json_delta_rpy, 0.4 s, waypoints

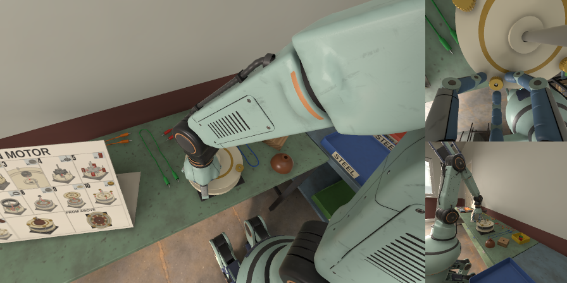R 250 114 102, 0 0 -100, -75 -66 0, 38, tips 0 -28 146, 24 12 146, -22 15 146. Base. Head -25 55. Camera 46 179 623, 52 -24 -82, -42 -91 0

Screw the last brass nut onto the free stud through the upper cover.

{"arm": {"position": {"x": 1.4, "y": -0.6, "z": 10.6}, "rotation": {"roll": 0.0, "pitch": 0.0, "yaw": 0.8}, "grip": 0.28, "thumb": {"thumb_x": 0.0, "thumb_y": -1.1, "thumb_z": 0.0}, "index": {"index_x": 0.5, "index_y": 1.7, "index_z": 0.5}, "middle": {"middle_x": -1.5, "middle_y": 0.6, "middle_z": 0.0}}, "head": {"pan": -0.2, "tilt": -0.1}}
